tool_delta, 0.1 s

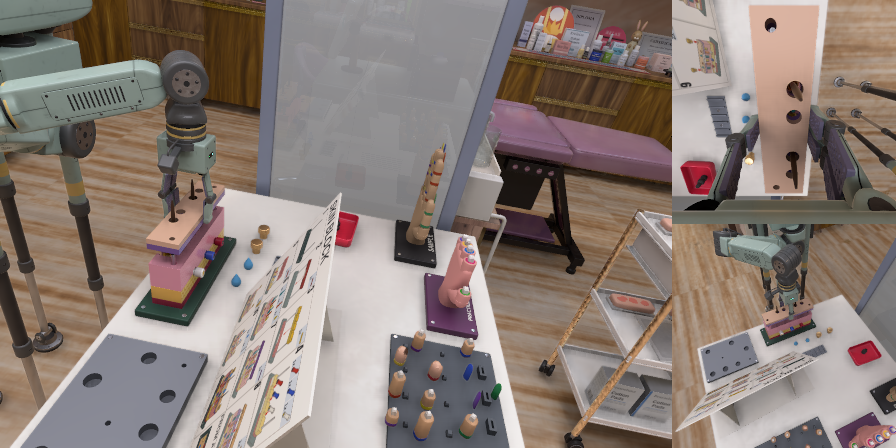R -209 463 715, 0 100 0, -99 0 14, 56. Camera 622, 8 53 84, 99 -14 0

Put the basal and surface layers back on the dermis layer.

R500500502500500500491
